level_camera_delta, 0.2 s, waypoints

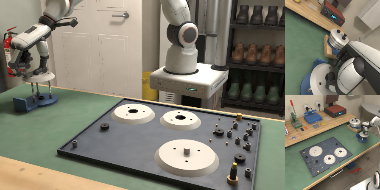R -406 332 1027, -9 99 -8, -68 -12 -72, 10, tips 24 45 154, 24 90 158, 9 62 106, -14 57 93, -30 56 84. Base. Camera 1263, 0 36 93, 100 0 0

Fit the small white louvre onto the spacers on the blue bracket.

R500502500500500500498t501502498i500501501m500500500r500500499l500500500 B500500500
